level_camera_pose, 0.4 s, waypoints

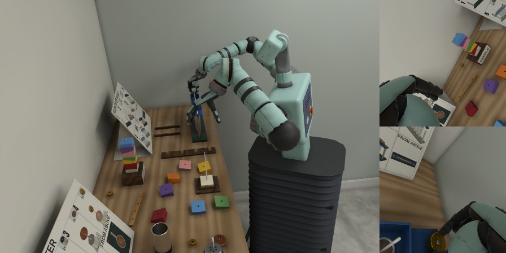R -38 698 1711, 0 100 0, -76 0 65, 11, tips 11 23 104, 13 56 105, 6 37 53. L 6 525 1008, 0 98 -22, 100 -1 -6, 81, tips 13 10 103, 18 -89 104, 3 -90 105. Base. Camera 1748, -4 47 88, 100 9 0
R491675678500600500424500565011t500500500i500500500m500500500 L501631502500598478600499494081t500500500i500500500m500500500 B500500500

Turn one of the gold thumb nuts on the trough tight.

R491674678500600501485500599000t505514496i502486495 L501631502500598479600499494081
